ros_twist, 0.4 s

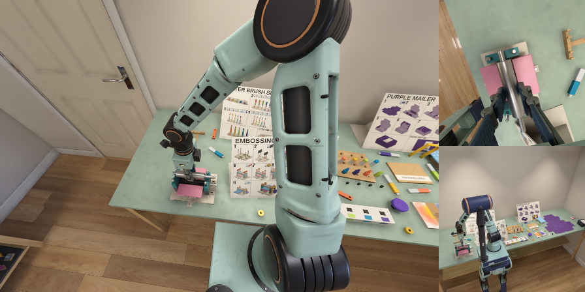R 300 294 137, 0 1 -100, 100 -2 0, 29. Base. Head 6 53. Camera -6 143 755, 60 6 -80, 11 -99 0

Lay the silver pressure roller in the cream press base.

twist: {linear: {x: -0.006, y: 0.002, z: -0.016}, angular: {x: 0.00, y: 0.01, z: 0.00}}
gripper: {position: 0.021}
cmd_vel: {linear: {x: 0.000, y: 0.000}, angular: {z: 0.000}}
head: {pan: 0.00, tilt: 0.00}
